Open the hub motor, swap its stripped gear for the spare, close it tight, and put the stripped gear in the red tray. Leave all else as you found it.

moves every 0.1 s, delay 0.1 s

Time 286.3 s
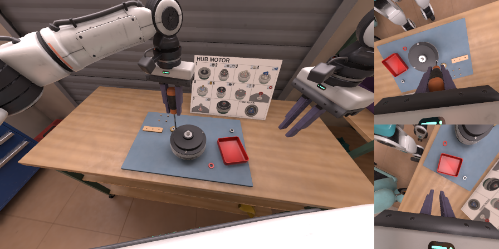C549 R577577309500600500478500598020e631530262 L487578332500600500405500532029e425523291 E492549

hold
hold
L500499500
L500498500500495500500
L500498500500475500500e500495499
L499498500500453500500
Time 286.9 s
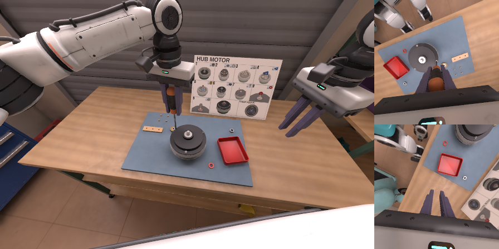C549 R577577309500600500478500598020e631530262 L487577332500600500404500529029e425524291 E492549

L499499500500444500500
L499499500500443499500e498495499
L499500500500442500500
L500499500500442500500
L500500499500443500500
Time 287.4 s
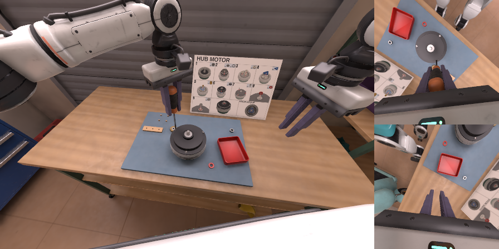C549 R577576309500600500478500598020e631530262 L487577332500600500429500429029e425521291 E492549

L500500499500443500500e499496499
L500500499500442500500
L500499499500442500500
L500500499500442499500e499495499
L500500499500442499500
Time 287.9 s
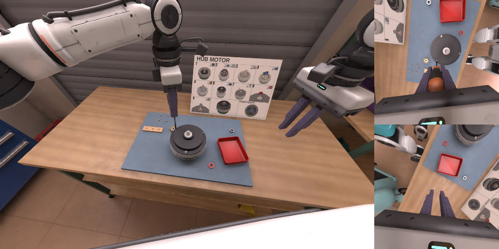C549 R577577309500600500478500598020e631530262 L487577331500600500531500405029e425520291 E492549

L500499500500443500500
L501499500500443500500e501494499
L501500500500442500500
L500500500500442499500
L501500500500442499500e500493498
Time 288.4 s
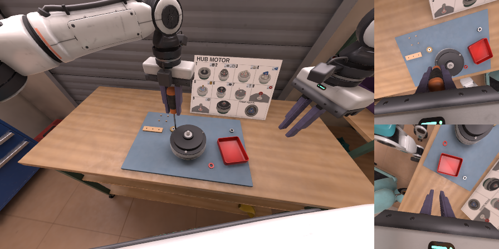C549 R577577309500600500478500598020e631530262 L487577331499600500599501486029e425517290 E492549

L501500500500442499500
L501499500500442500500
L500500500500443500500
L500501500500443500500e501493498
L500501501500446499500
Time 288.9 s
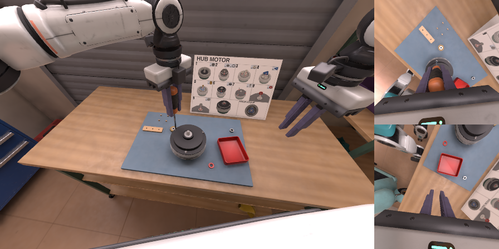C549 R577576309500600500478500598020e631530262 L487577331500600500557500582029e425515289 E492549

L500501500500467500500
L500502500500493500500
L500501500500523500500
L499501500500546500500e498504501
L499501499500556500500
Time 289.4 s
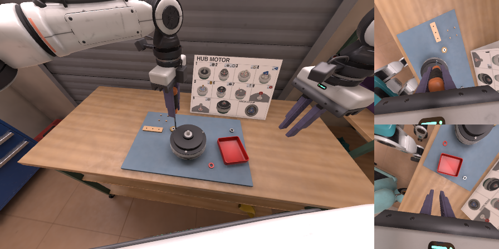C549 R577576309499600500478500598020e631530262 L487577332500600500544500590029e425514289 E492549

L499501500500558500500
L500501500500558501500
L500501500500557501500e501504501
L499501500500557501500
L499501500500558500500
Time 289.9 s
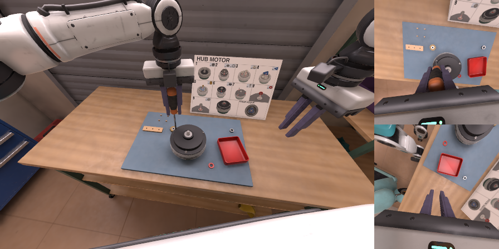C549 R577577309500600500478500598020e631530262 L487578331500600500600500501029e425517290 E492549

L499501500500558500500e499504501
L500501501500558500500
L500501501500558501500
L500501501500558501500e502503501
L500501501500558500500
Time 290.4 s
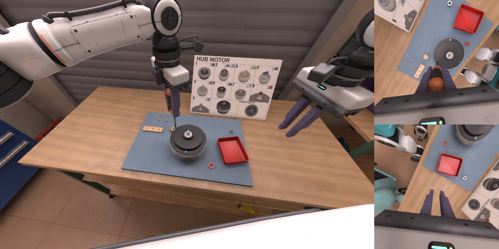C549 R577577309500600500478500598020e631530262 L487578332500600500545500411029e424520291 E492549

L500501501500557500500
L500501500500557500500e499503500
L500501500500558500500
L500501500500558500500
L501501501500558500500e501503501
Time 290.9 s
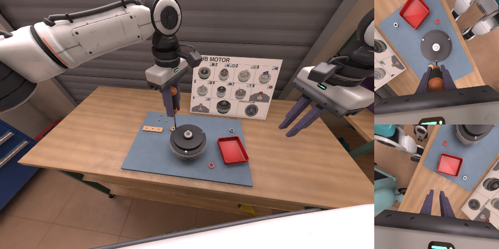C549 R577576309499600500478500598020e631530262 L487577332500600500440500420029e424521291 E492549

L501501500500558500500
L501501500500557500500
L501501500500558500500e500501500
L501501500500554500500
L500501500500533500500
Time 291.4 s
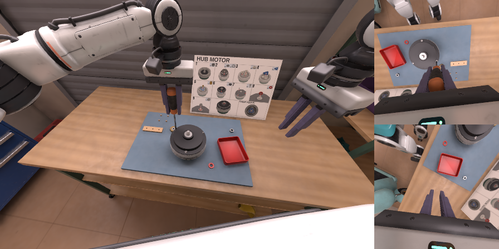C549 R577577309500600500478500598020e631530262 L487578332500600500402500518029e425523291 E492549

L500501500500511500500
hold
hold
L500499500
L500498500500496500500
L500498500500475500500
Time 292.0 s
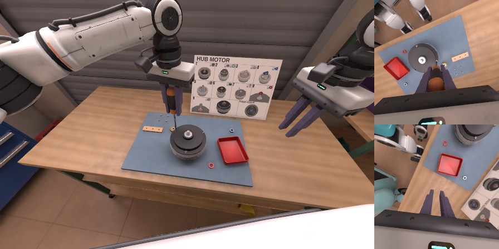C549 R577577309500600500478500598020e631530262 L487578332500600500406500535029e425523291 E492549

L499498500500453500500e499497499
L499499500500444500500
L499499500500443500500e499496499
L500500500500443499500
L500500500500442499500e499495499
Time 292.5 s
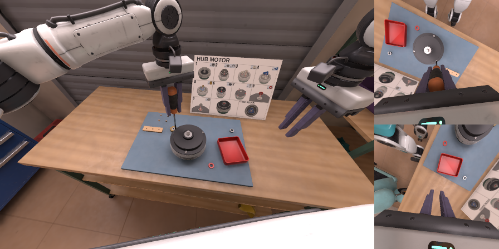C549 R577577309500600500478500598020e631530262 L487577332500600500415500447029e425522291 E492549

L500500499500442500500
L500499499500443500500
L500499499500443500500
L499499500500442500500e500495499
L500500499500442500500
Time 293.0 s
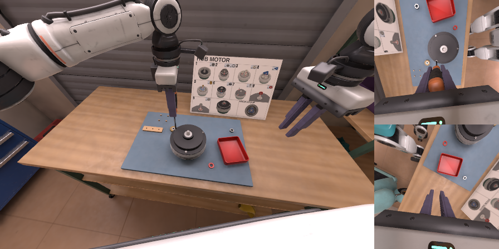C549 R577576309500600500478500598020e631530262 L487577332500600500510500400029e424520291 E492549

L501500499500442499500e499495499
L501500499500442499500
L500500500499443499500
L500500500499443500500e502494499
L501500500500442500500
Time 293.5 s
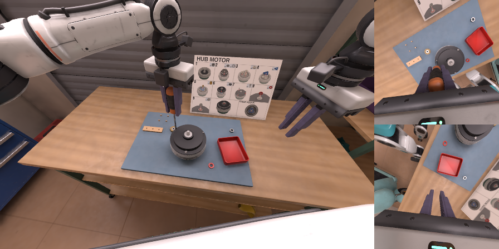C549 R577577309500600500478500598020e631530262 L487577331500600500593500464029e424518290 E492549

L501499500501442500500
L500500500500442500500e501495499
L500500500500442499500
L501499500500442499500e501494499
L501500501500443500500
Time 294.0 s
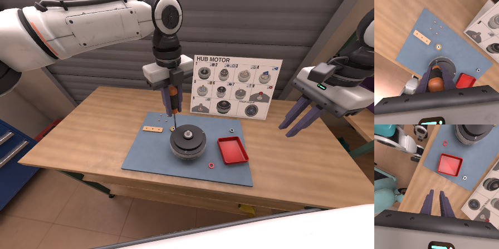C549 R577577309500600500478500598020e631530262 L487577331500600500573500568029e425515290 E492549

L501501501500447500500e502493498
L500502500500467500500
L500501500501493499500
L499501499501523500500
L499501500500546500500
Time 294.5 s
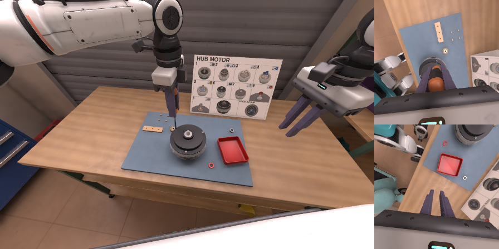C549 R577576309500600500478500598020e631530262 L487578331500600501535499594029e425513289 E492549

L500501500499556501500e500505501
L500501500500557501500
L499501500500558500500
L499501500500558500500
L499501500500558500500e499504501
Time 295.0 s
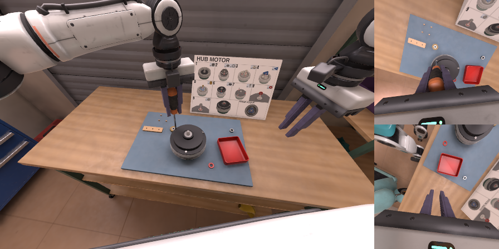C549 R577577309499600500478500598020e631530262 L487578331500600500597500523029e424516290 E492549

L500501500500558501500
L500501500500557501500
L499501501500557500500e500504501
L499501501500558500500
L500501501500558500500
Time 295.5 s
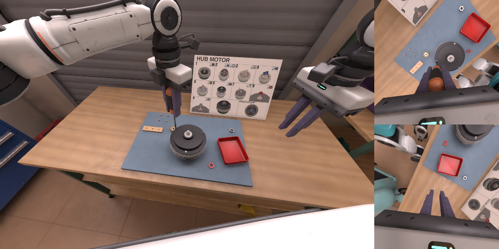C549 R577577309500600500478500598020e631530262 L487578331500600500564500423029e424519290 E492549

L500501501500558500500e501502501
L500501501500558500500
L500501500501558500500
L501501500501558500500
L501501501500557500500e502502501
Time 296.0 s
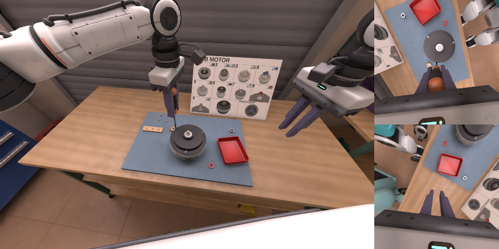C549 R577577309500600500478500598020e631530262 L487578332500600500459500409029e424521291 E492549

L501501501500557501500
L501501500500558500500
L500501500500558500500e499501500
L500501500500558500500
L501501500500554500500
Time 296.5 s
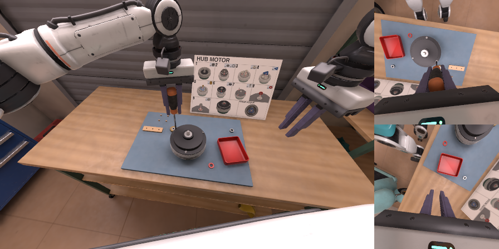C549 R577577309500600500478500598020e631530262 L487578332500600500400500496029e425522291 E492549

L501501500500533500500
L500501500500511500500
hold
hold
L500499500
L500498500500496500500
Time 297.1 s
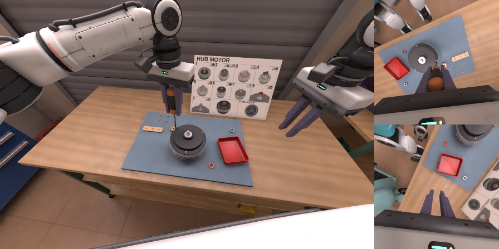C549 R577577309500600500478500598020e631530262 L487578332500600500407500536029e425523291 E492549

L500498500500475500500
L500498500500453500500e500495499
L499499500500444500500
L499499500500443500500
L500500500500443500500e498496498
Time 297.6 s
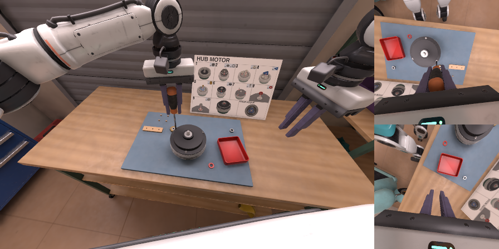C549 R577577309500600500478500598020e631530262 L487577332500600500403500477029e425522291 E492549

L500500500500442500500
L499499499500442500500
L499500499500443499500e498496499
L500500499500443499500
L500499499500442500500
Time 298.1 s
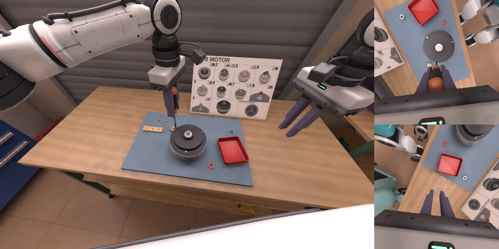C549 R577576309500600500478500598020e631530262 L487577332500600500476500403029e424520291 E492549

L500499499500442500500e501496500
L501500500500442500500
L501500500500442499500e500494499
L501500499500443499500
L500500499500443500500
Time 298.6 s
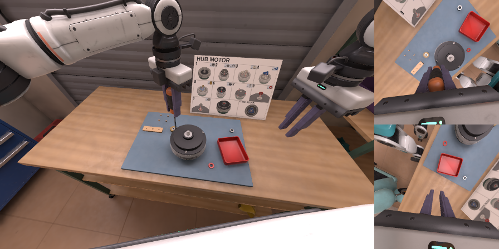C549 R577577309500600500478500598020e631530262 L487577331500600500583500445029e424518290 E492549

L501500500499442500500e501494498
L501499500500442499500
L500499500500442499500
L500500500500442499500e501494499
L501500501500442500500
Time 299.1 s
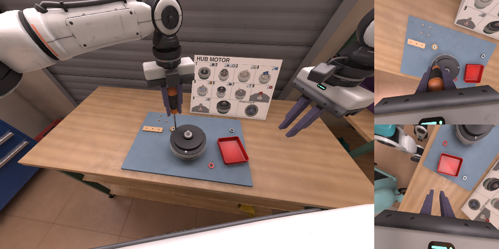C549 R577577309500600500478500598020e631530262 L487577331500600500586500550029e425515289 E492549

L501500501500443500500
L500501500500447500500
L500501500500467500500e501495499
L500502500500493500500
L500501499500523500500
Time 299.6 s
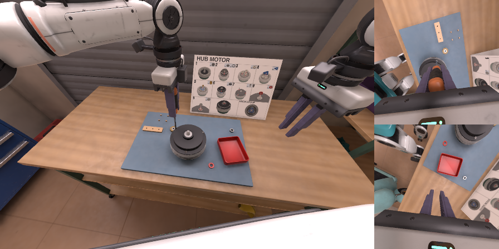C549 R577576309500600500478500598020e631530262 L488578332500600500521500598029e426513289 E492549

L499501499500546500500
L499501500500556500500e498505501
L499501500500557500500
L500501500500557501500
L500501500500558501500
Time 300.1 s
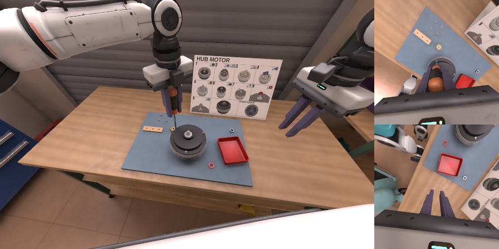C549 R577577309500600500478500598020e631530262 L487578331500600500584500554029e424515290 E492549

L499501500500558500500e499504501
L499501500500558500500
L499501500500558500500
L500501501500558501500e501504501
L500501501500558501500
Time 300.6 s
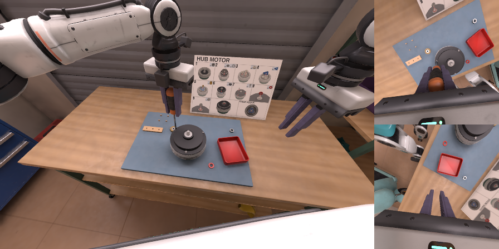C549 R577577309500600500478500598020e631530262 L487578331500600500585500448029e424519290 E492549

L500501501500557500500
L500501501500557500500e499503500
L500501501500558500500
L500501501500558500500
L500501500500558500500e501502501
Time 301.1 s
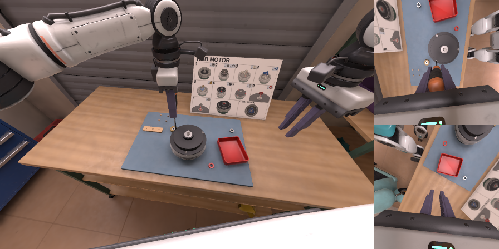C549 R577577309500600500478500598020e631530262 L487578332500600500491500400029e424521291 E492549

L501501500500558500500
L501501500500558500500
L501501500500558500500
L501501500500558500500e500501500
L501501500500557500500
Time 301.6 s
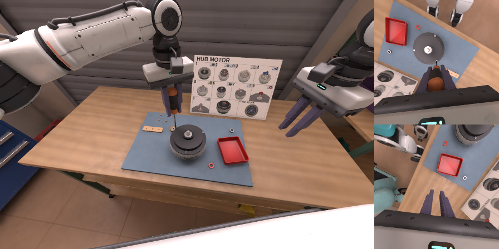C549 R577577309500600500478500598020e631530262 L487578332500600500403500474029e425522291 E492549

L500501500500553500500
L500501500500533500500
L500501500500512500500
hold
hold
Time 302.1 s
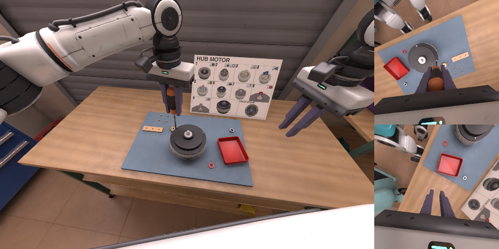C549 R577576309500600500478500598020e631530262 L487578332500600500407500536029e425523291 E492549

L500499500
L500498500500495500500
L500498500500475500500e501496500
L499498500500453500500
L499499500500444500500e499496499
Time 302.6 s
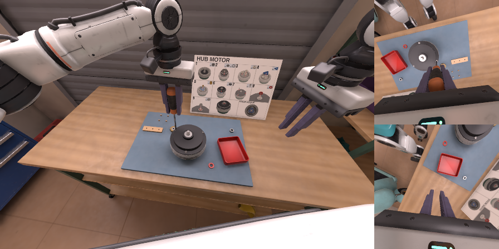C549 R577577309500600500478500598020e631530262 L487578332500600500401500510029e425523291 E492549

L499500500500443499500
L500499500500442499500
L500499500500442500500e500496499
L500500499500443500500
L500500499500443500500e500495499
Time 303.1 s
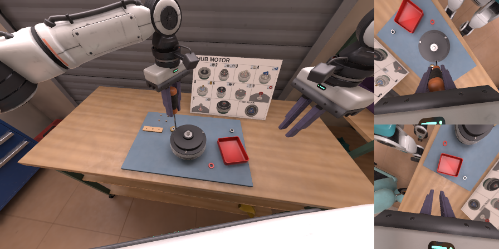C549 R577577309500600500478500598020e631530262 L487577332500600500446500416029e425522291 E492549

L499500499499442500500
L500499499500442500500
L500499499500442500500e500494499
L500500500500442499500
L501500500500443499500
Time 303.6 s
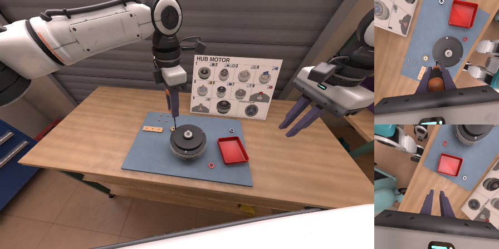C549 R577576309499600500478500598020e631530262 L487577331500600500552500414029e424519290 E492549

L501500499500443500500e501495499
L501500499500442500500
L501499500500442499500e500494499
L500499500500442499500
L500500500500442500500
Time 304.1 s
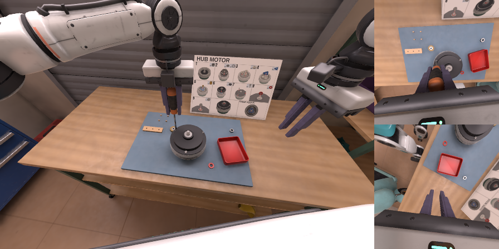C549 R577577309500600500478500598020e631530262 L487577331500600500600500508029e424517290 E492549

L501500500500443500500e502493498
L501500501500443499500
L500500501500442499500
L500501500500446499500e501493499
L500501500500467500500
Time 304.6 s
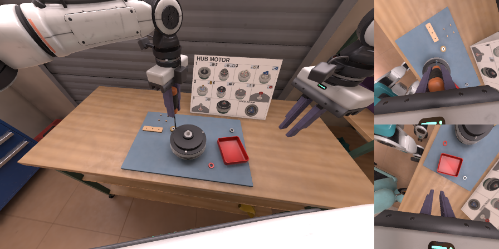C549 R577576309500600500478500598020e631530262 L487578331500600500529500596029e425513289 E492549

L500501500500493500500
L500502500500521500500
L500501500500542500500
L500501499500551501500
L499501499500553501500e499504501
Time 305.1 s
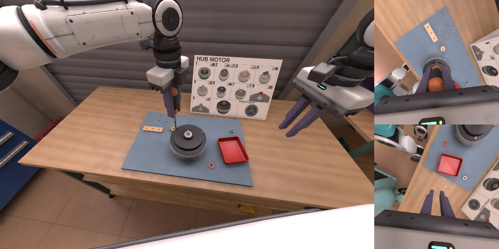C549 R577577309500600500478500598020e631530262 L487578331500600500559500581029e425514289 E492549

L499501500500553500500
L499501500500553500500
L499501500500553500500e500504501
L500501500500553501500
L500501500500552501500
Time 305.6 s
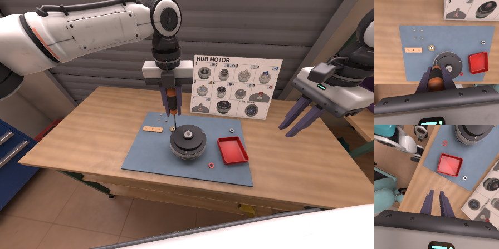C549 R577576309500600500478500598020e631530262 L487578331500600500600500492029e424517290 E492549

L500501501500553500500
L499501501500553500500e499504501
L500501501500553500500
L500501500500553500500
L500501500500554500500e501502501
